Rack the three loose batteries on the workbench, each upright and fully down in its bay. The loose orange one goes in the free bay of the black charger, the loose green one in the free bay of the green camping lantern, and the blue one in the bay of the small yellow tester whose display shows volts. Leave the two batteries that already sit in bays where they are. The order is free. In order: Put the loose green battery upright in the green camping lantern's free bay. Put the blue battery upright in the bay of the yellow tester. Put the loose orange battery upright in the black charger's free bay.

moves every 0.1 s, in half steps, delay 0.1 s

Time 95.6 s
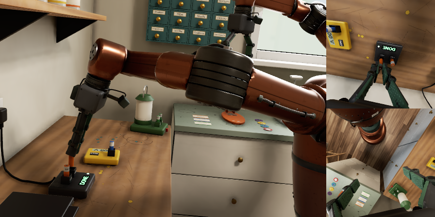C513 R566523569500600500428500431138e647472600 L443581470471596503489500401012e522517401

L502512499
L502512499
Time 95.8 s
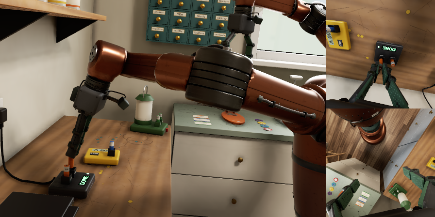C513 R566523569500600500428500431138e647472600 L442582470471596503489500401012e522517401

L502510499
L500512500
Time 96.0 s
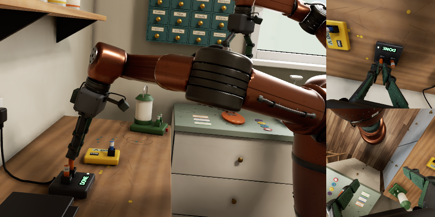C513 R566523569500600500428500431138e647472600 L443583469471596503489500401012e522517401

L500512500
L502512499
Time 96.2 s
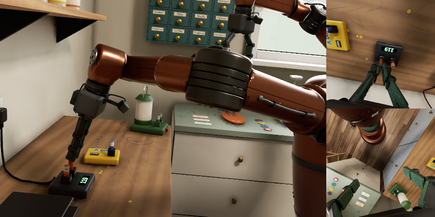C513 R566523569500600500428500431138e647472600 L442585470471596503489500401012e522518401

L502512499
L502512499
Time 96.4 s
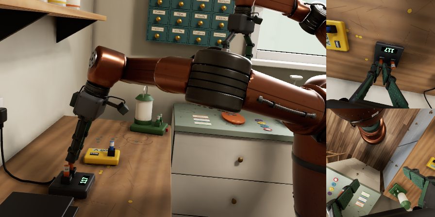C513 R566523569500600500428500431138e647472600 L443586469471596503489500401012e522518401

L500512500
L500508500
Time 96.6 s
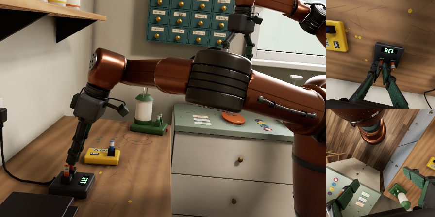C513 R566523569500600500428500431138e647472600 L443587469471596503489500401012e522518401

hold
hold
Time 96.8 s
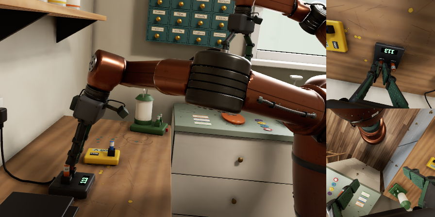C513 R566523569500600500428500431138e647472600 L443588469471596503489500401012e521518401

L503500501500500500515
hold
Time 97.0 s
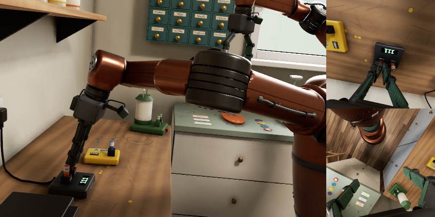C513 R566523569500600500428500431138e647472600 L443588469471596503489500401014e522518401

L500500500
hold
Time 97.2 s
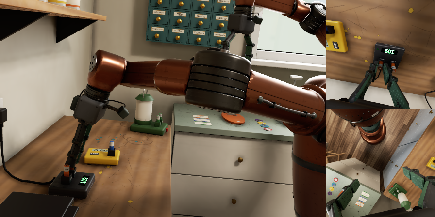C513 R566523569500600500428500431138e647472600 L443588470471596503489500401027e521518401

L500494500
L503474501
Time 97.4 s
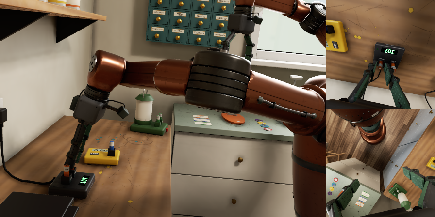C513 R566523569500600500428500431138e647472600 L442588469471596503489500401027e521518401

L508448499
L527422498
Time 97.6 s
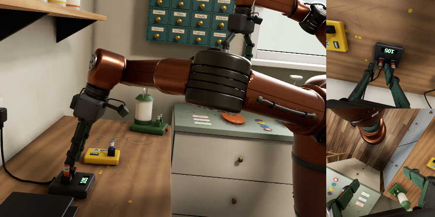C513 R566523569500600500428500431138e647472600 L443584469471596503489500401027e522517400

L547412495500500500540
L562418494500500500540
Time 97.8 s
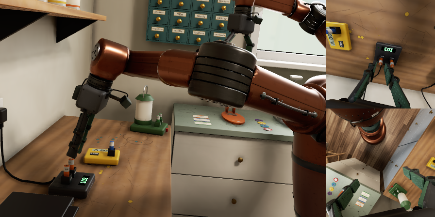C513 R566523569500600500428500431138e646472600 L446576469471596503489500401029e525512399

L564432493500500500540
L555452494499500498540
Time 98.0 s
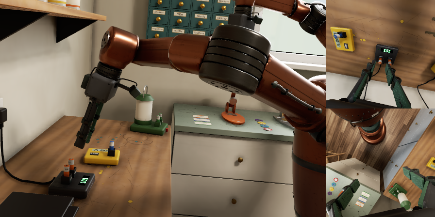C513 R566523569500600500428500431138e646472600 L452570468470595503489500401043e529504397

L541466495499500498540
L525482497499500498540e515486494
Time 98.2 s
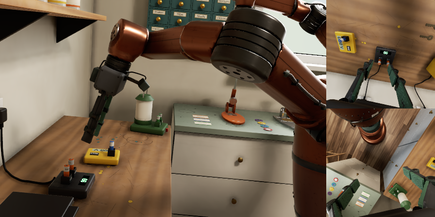C513 R566523569500600500428500431138e646472600 L456566468471596503489500401061e533500397

L510492498499500498540
L504498500499500498540
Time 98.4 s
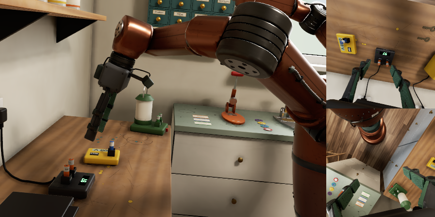C513 R566523569500600500428500431138e646473600 L458565468471596503489500401079e533499396

R500498500 L500500500500500500540
L500498500500500500540
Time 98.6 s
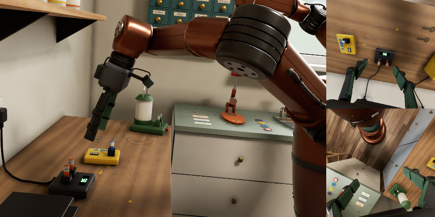C513 R566523569500600500428500431138e646473600 L457565468471596503489500401097e533500396

L502498499500500500540
L502500499500500500532
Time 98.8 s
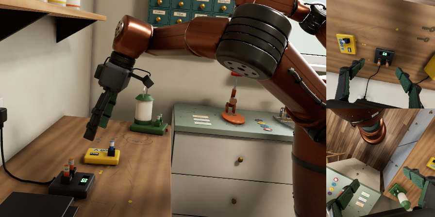C513 R566523569500600500428500431138e646473600 L457565468471596503489500401115e533500396

L500500500
hold
